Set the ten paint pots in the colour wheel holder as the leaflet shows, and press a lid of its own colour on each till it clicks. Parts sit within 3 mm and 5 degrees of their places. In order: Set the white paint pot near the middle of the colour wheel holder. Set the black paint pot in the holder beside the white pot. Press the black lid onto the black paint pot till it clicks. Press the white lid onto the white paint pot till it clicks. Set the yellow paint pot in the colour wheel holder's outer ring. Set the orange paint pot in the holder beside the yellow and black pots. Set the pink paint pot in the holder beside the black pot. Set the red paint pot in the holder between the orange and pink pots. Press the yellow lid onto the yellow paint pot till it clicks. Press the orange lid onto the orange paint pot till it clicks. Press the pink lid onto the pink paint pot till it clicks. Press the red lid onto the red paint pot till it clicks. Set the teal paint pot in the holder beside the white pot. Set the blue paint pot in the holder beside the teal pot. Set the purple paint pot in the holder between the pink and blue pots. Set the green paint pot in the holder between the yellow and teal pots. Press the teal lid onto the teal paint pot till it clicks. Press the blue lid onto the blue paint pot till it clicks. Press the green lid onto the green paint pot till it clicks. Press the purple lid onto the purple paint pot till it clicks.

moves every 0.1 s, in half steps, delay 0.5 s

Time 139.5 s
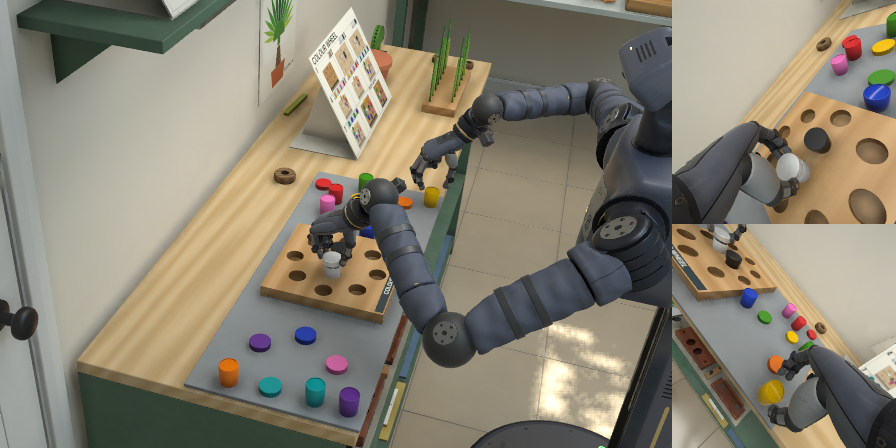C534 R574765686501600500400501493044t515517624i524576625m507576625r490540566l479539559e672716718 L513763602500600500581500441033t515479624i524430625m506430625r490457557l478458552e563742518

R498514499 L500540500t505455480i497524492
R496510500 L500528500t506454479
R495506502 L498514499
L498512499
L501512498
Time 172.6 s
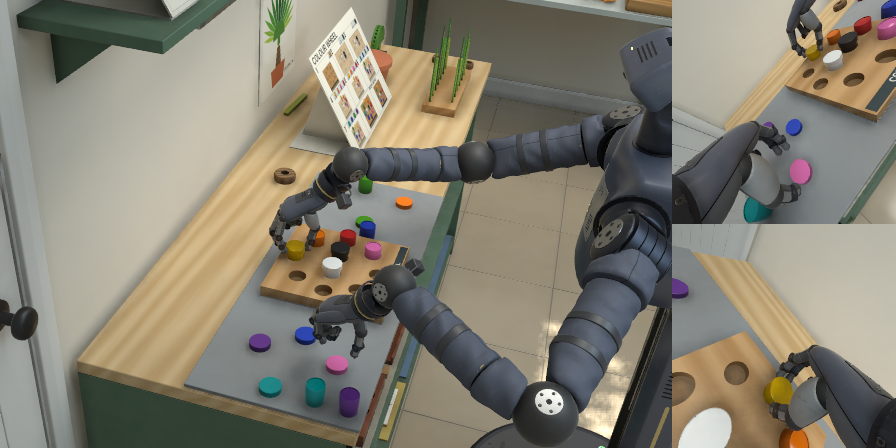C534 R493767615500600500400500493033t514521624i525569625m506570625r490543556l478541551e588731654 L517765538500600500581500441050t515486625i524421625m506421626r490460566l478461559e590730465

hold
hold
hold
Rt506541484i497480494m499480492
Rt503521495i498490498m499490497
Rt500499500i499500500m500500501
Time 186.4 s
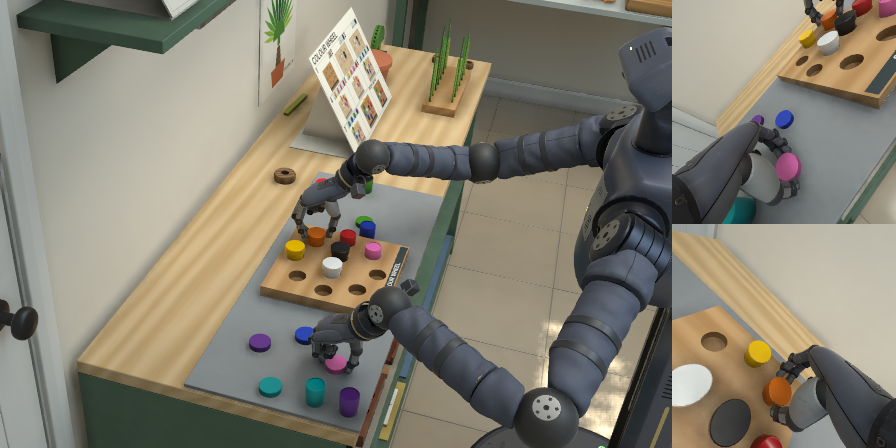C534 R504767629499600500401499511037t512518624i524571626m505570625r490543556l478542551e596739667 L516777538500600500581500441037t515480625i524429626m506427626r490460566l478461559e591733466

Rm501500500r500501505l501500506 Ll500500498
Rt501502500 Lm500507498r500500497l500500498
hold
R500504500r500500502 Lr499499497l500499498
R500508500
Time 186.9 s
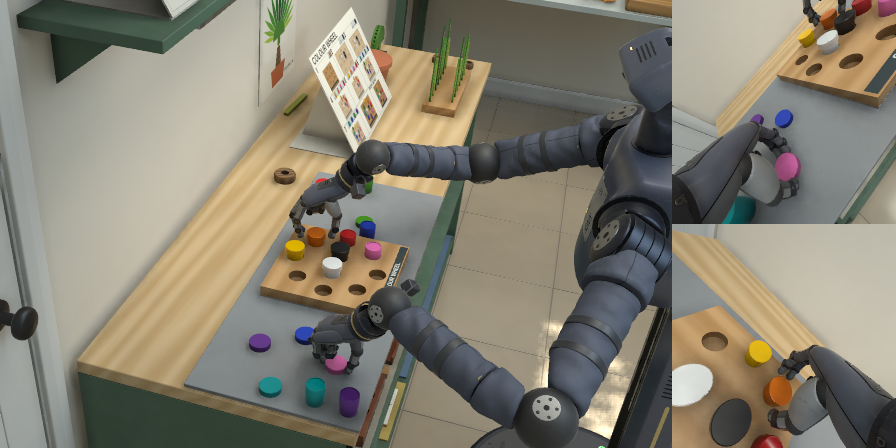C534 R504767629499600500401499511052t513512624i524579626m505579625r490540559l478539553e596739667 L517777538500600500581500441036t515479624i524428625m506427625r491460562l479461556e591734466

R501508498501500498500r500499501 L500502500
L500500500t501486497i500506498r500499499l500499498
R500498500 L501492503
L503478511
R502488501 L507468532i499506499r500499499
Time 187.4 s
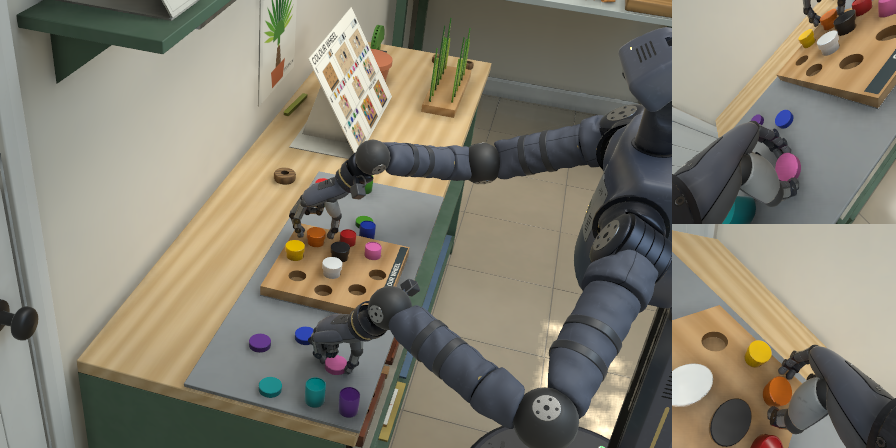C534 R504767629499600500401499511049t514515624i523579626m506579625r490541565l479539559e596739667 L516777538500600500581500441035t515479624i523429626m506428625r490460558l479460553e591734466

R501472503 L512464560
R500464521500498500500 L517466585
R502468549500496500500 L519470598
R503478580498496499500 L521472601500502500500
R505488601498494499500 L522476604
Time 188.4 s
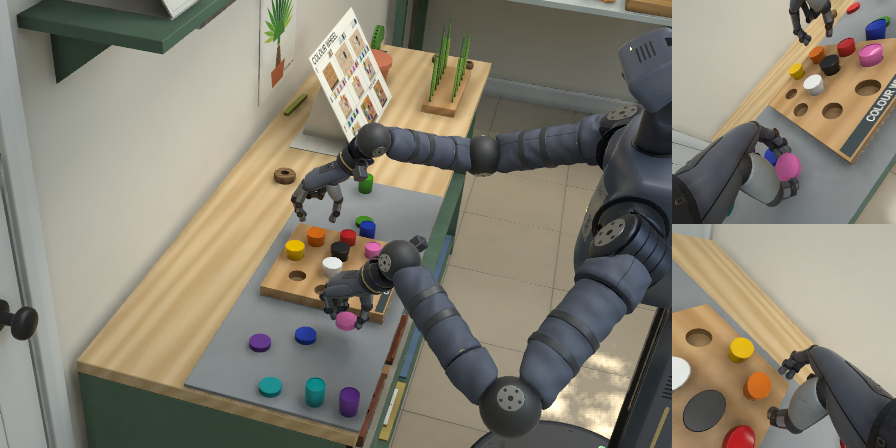C534 R504760639500600500400500509049t515515624i523579626m506579625r490540566l479539559e597736673 L521766561500600500581500441035t515479624i524429625m506428625r490458556l478459551e580740480

R506512611500492500500e522484535 L522488604
R508516605500492500500e516482529 L522492600
R505518597500494500500 L521498590
R504518575500496500500 L515502571
R502516549 L510506547
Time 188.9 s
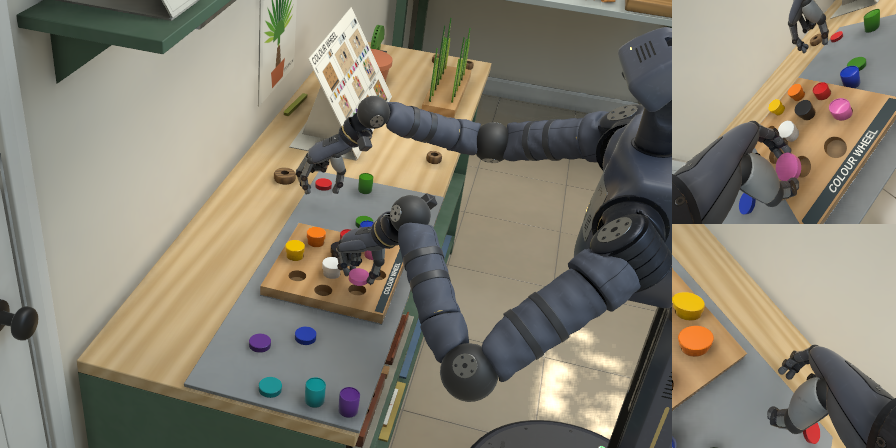C534 R506761669501600501400501500049t515515624i523579626m506579625r490540566l479539559e605734686 L527761590500600500581500441035t515479624i524429625m506428625r490458556l478459551e568745504

R501512526 L504506525
hold
L502500501
R500500500
hold
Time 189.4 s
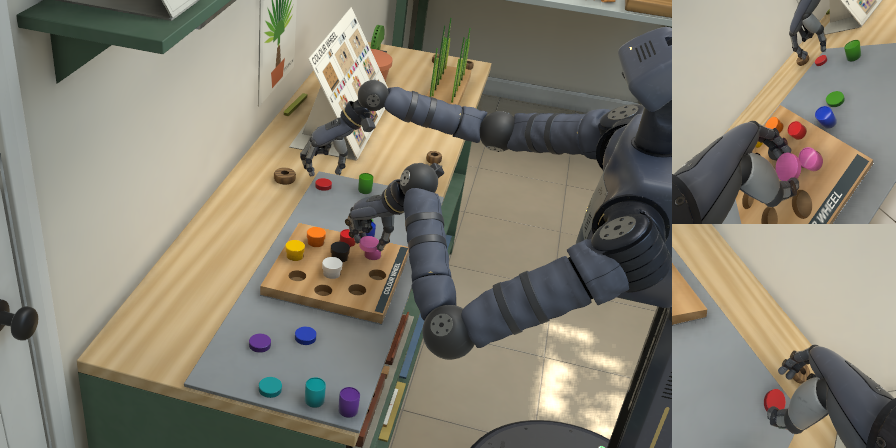C534 R508765696501600500400501493049t515515624i523579626m506579625r490540566l479539559e609730692 L533760615500600500581500441035t515479624i524429625m506428625r490458556l478459551e564745528

hold
hold
hold
hold
L503498499
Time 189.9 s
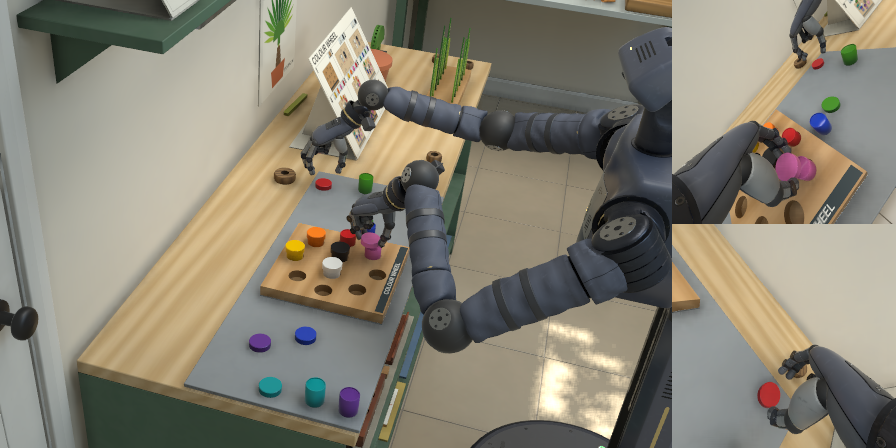C534 R508767700501600500400501493049t515515624i523579626m506579625r490540566l479539559e609730692 L534761618500600500581500441035t515479624i524429625m506428625r490458556l478459551e564746531

hold
Lt502485497r500499500l500499500
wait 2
L508508507t502474492i498512497m499512496r500500501l501501501
L513516514t504460484i497520494m499519492
L509516512t505455480i497523493m499522491
L504514505i497524493m500523491r499500499
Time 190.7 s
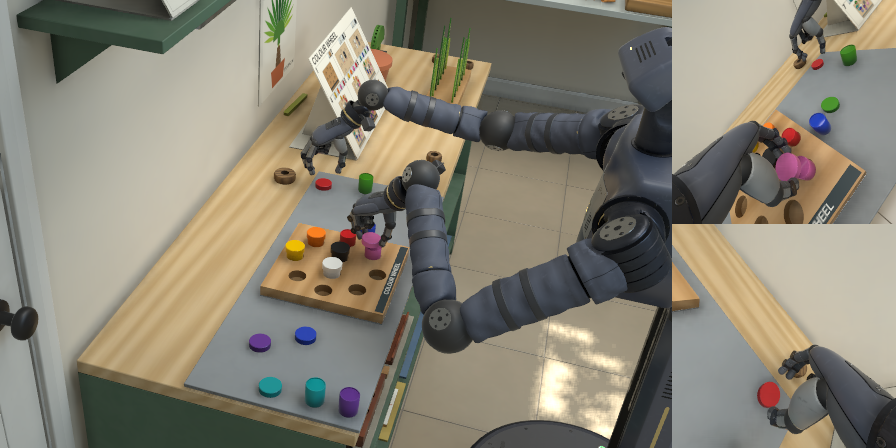C534 R508767700501600500400501493049t515515624i523579626m506579625r490540566l479539559e609730692 L534760618500600501581500441035t515479624i524429625m506428625r490458556l478458551e564746531

R500510500 L500514500l500499499
R499522502499500502500 L501516498
R499532502 L500522500t504455479i498524492r500499499e502504492
R499536502 L500528500
R500534500 L498534499
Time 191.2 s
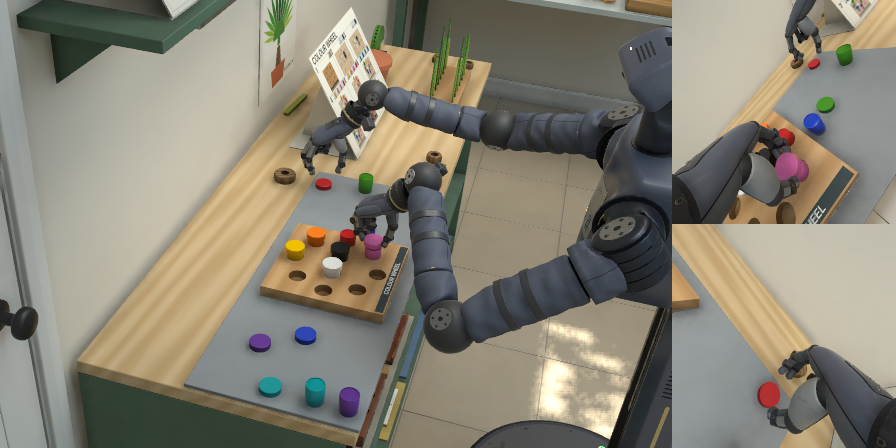C534 R508767700501600500400501493049t515515624i523579626m506579625r490540566l479539559e609730692 L536763620500600500581500441033t516477624i523429625m505428625r490457557l479459552e565747532

R500528500 L498540499
R497516501 L499526497
L499512497
R496504500 L499508497
hold
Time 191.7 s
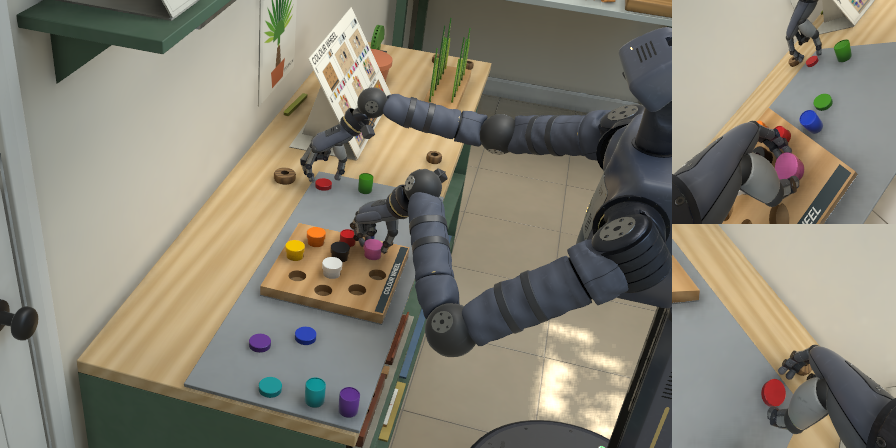C534 R508773700500600500400500493049t515515624i523579626m506579625r490540566l479539559e609732691 L536767621500600501581501441033t516477624i525430625m506428625r490457556l478458551e565748531

hold
hold
Ri501501499
R498504499
R496504500
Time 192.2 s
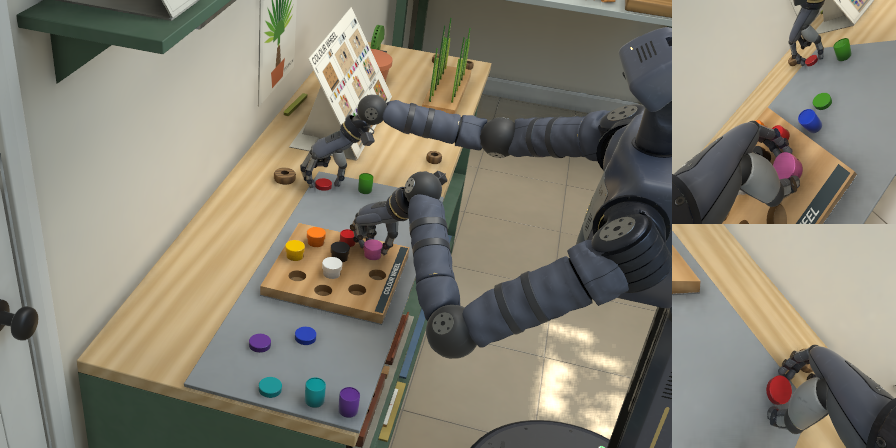C534 R508777700500600500400500493049t515515624i523578626m506579625r490540566l479539559e609734691 L536768621500600501581501441032t517477624i525432625m506428625r490457556l478458551e566749531

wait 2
Ri499500501
Rt501502501m500501501
Rt501509500i500492500m500492500 Lt501476493i497511497m500512496
Rt501512500i500488500m500488500 L499508497t500501500i500501500m500501500
R500504500t500512500i500488500m500488500 Lt500501500i500499500m500499500
Rt500512500i500495500m500495500 L499506497t500502500i500498500m500498500
Rt501505499i500499499m500499499 Lt500503500i500497500m500497500
Rt501510498i499497499m500497498r500500498l500500498 L498502499t499506500i500495500m500495500r500501502l500501501
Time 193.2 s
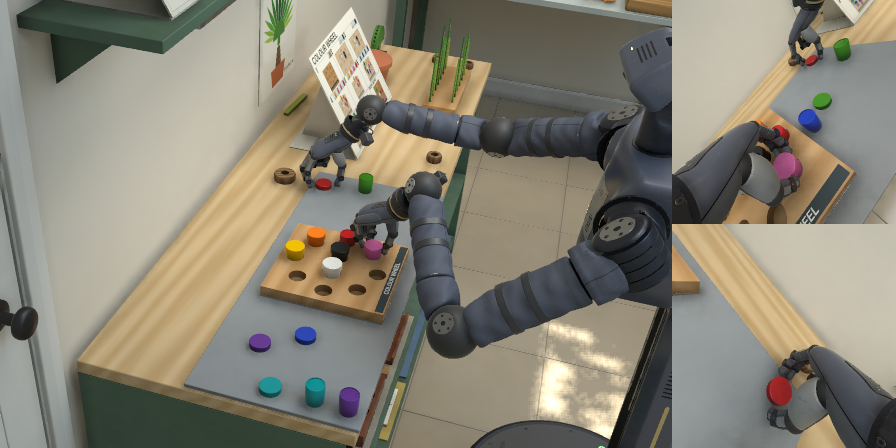C534 R507777700500600500400500493050t515514624i524579625m506579625r490540566l479539559e609734690 L536768621499600501581501441032t517477624i525432625m506428625r490457556l478458551e566749531

R499504502t502516496i499494498m500494497r500500497 L498490499t498505500i499494500m500495500r500504504l501503503
R500500500l501500497 L500470500t498502500i498497500m500498500r500501505l500501504
R498494499t501517496i499492498m500492498r500500497 L494462483t499499500m500502500r500501503l500501503
R499484497t501516497r500500497l501501498 L484466450500502500500r500499504l501501506
R503474483l500500498 L479474419500506500500t499499500
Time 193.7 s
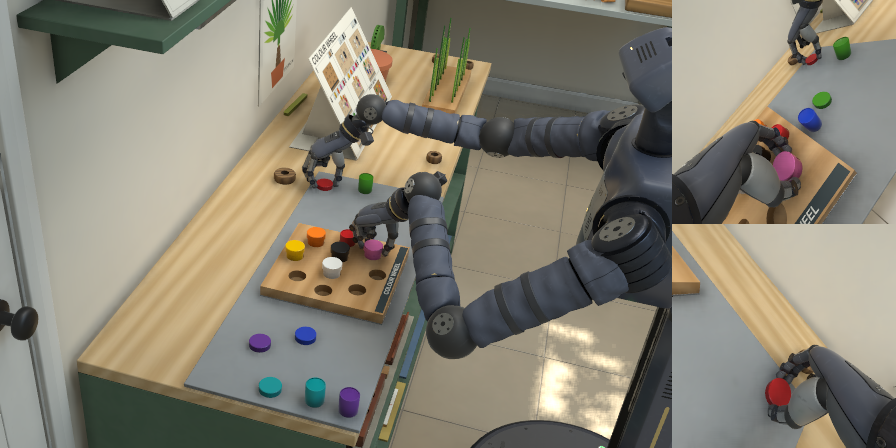C534 R507777700500600500400500493037t515518626i524570626m506570626r490540566l479539559e609733690 L536768620500600501581500441039t518480624i526428625m506425625r490457556l478458551e566749531

R508466465r500500497l500500498 L476484399500508500500r500499503
R511468447 L474490391500508500500r500500502
R514470434r499501497l500501498 L471494392498510499500
R516474426 L471498392498512499500r500501501e523478398
R516476422 L469500391500512500500r500501501
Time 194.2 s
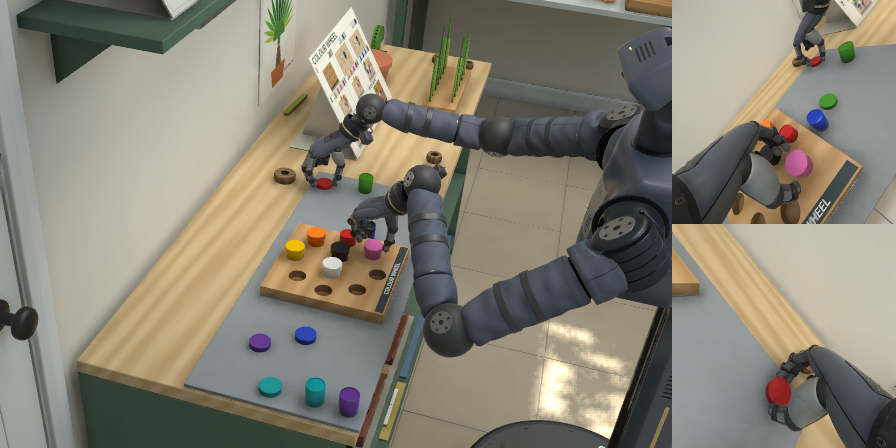C534 R507776700500600500400500493035t515520624i524570625m506570625r491540561l479540556e609733691 L534762615500600500580500440045t516483624i524423625m506423625r490459561l478461556e564746527

R515478419r500501499l500501498 L469502391500512500500
R515480419 L471502392500512500500
R517482420e495504493 L471504392498512499500
R517484420r500501499 L471504392498512499500
R515484419 L471506392500512500500
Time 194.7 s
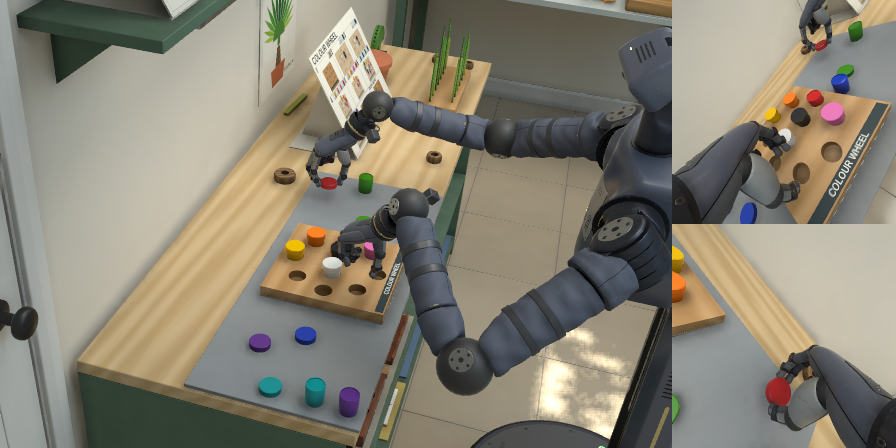C534 R510767685500600500400500493035t515519624i524570625m506570625r490541558l479541553e612735692 L526759587500600500575500433045t515483624i524423625m506423625r490459565l479461559e568743501

R515488419 L471508392500512500500
R515490419 L471508392500510500500
R515492419 L471510392500510500500
R515496428 L472512395498508499500
R513500441 L473512405498506499500
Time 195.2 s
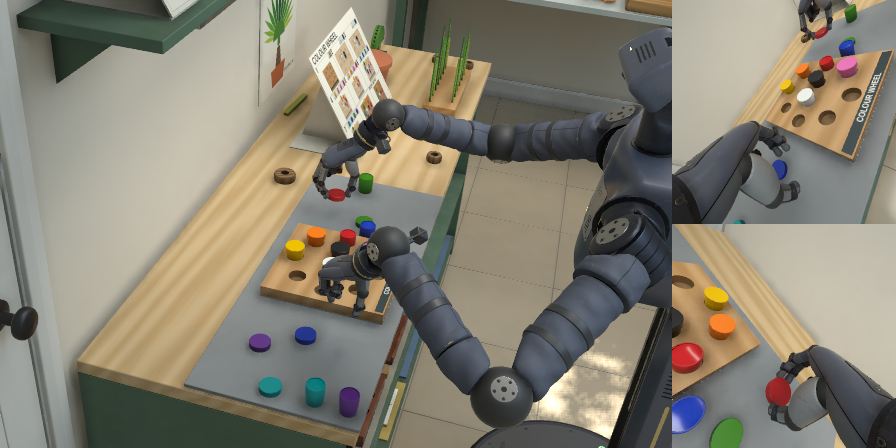C534 R515762663500600500400500493035t515519624i524570625m506570625r490542557l478542551e611738690 L518760557500600499566500425045t515483624i524423625m506423625r490460566l479461559e579736478

R509504455 L480514425500506500500
R507506472 L487514449
R504506484 L493510471
hold
R500502500
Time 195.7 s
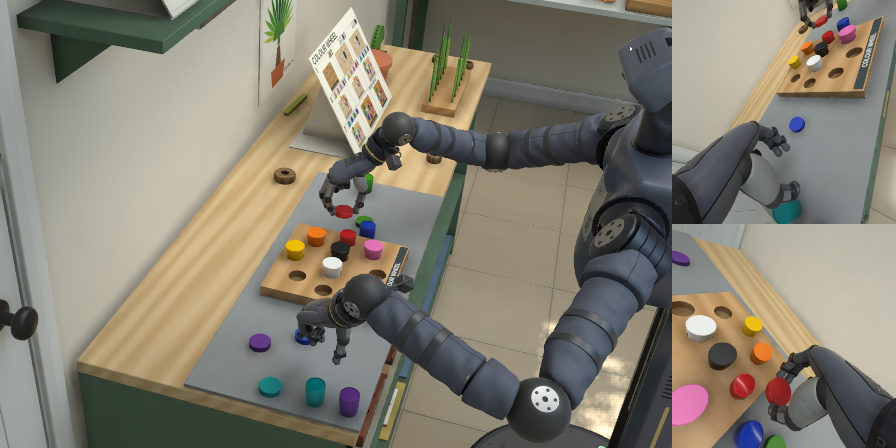C534 R519759641500600500400500493035t515519624i524570625m506570625r490542556l478542551e607740683 L510762527500600500559500419045t515483624i524423625m506423625r490460566l479461559e588728466

hold
hold
hold
L500500500
hold
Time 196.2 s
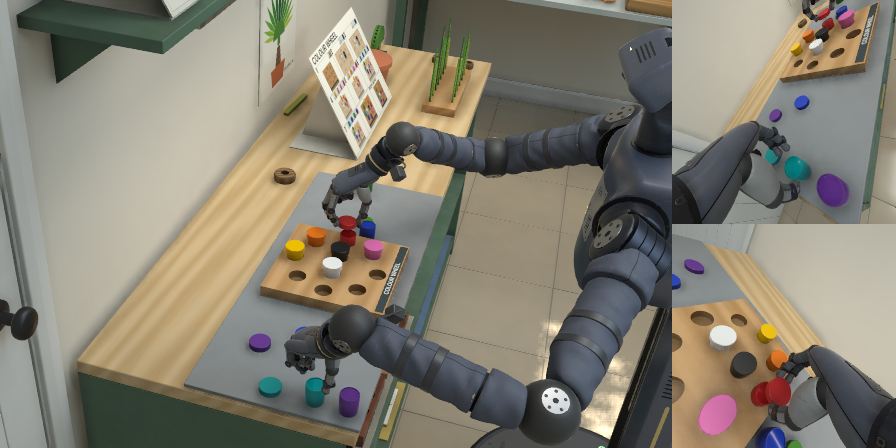C534 R520760634500600500400500493035t515519624i524570625m506570625r490542556l478542551e605742680 L507765515500600500556500417045t515483624i524423625m506423625r490460566l479461559e590727463

R502498501
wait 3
R503506490t501527493i498486497m499486495r500500501l500500501
R506514481t503542484i497479493m499479491
R506516485t504547480i497476492m499477489
R503512495m499476489r500501499 L500502500
R501514498i497476492l500500499 L502506501500502500500
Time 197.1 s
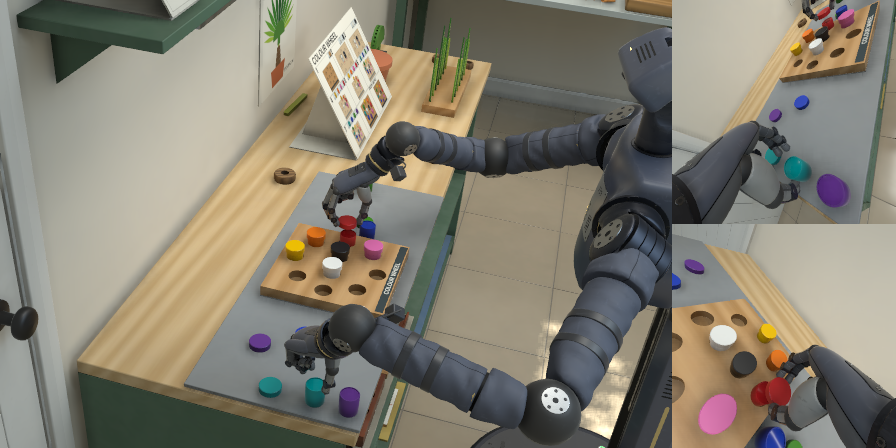C534 R520760634500600500400500493035t515519624i524570625m506570625r490542556l478542551e605742680 L507765515500600500556500417045t515483624i524423625m506423625r490460566l479461559e590727464

R500516500t506547479 L501512503
R500522500 L502518501
R500528500 L502522501
R500532500t505545481m502477490 L500518500
R502538501 L497514501
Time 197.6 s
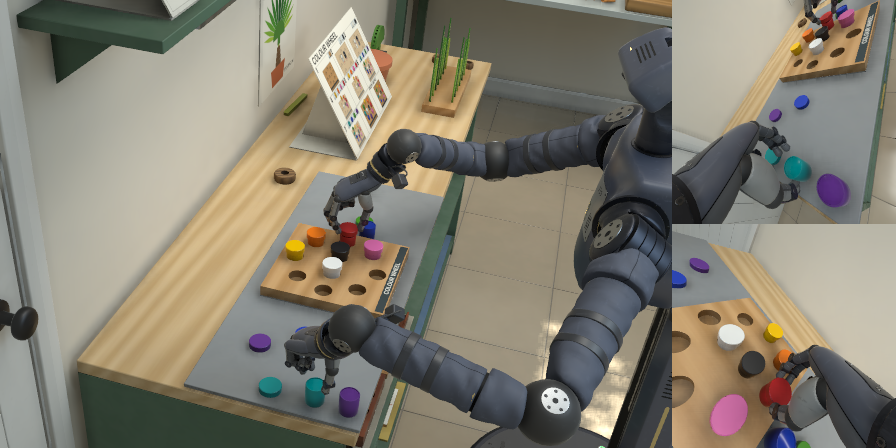C534 R521764631500600500400500493033t514521624i524568625m504569625r490543557l478542552e606743679 L507765515500600500556500417045t515483624i524423625m506423625r490460566l479461559e590727464

R502528501t506544481i496478492m501479491 L497510501
R502514501
R500512500t506543482
Rt506544481 L497500501
Rt506546481i498477492m501478491
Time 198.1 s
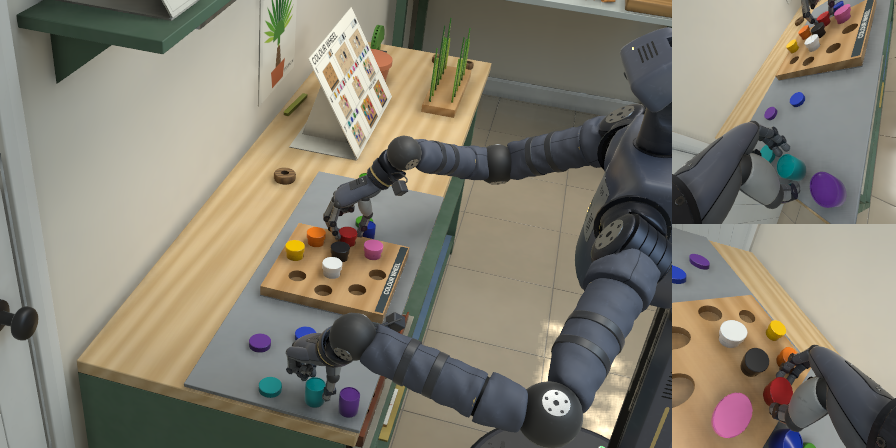C534 R521767631498600500400498493033t514521624i525568625m505569625r490543556l478542551e607745678 L508770515500600500556500417045t515483624i524423625m506423625r490460566l479461559e590728464

Rt506547479
hold
Rt506546480
L497502501
Rt506544482i495478493 L496502503
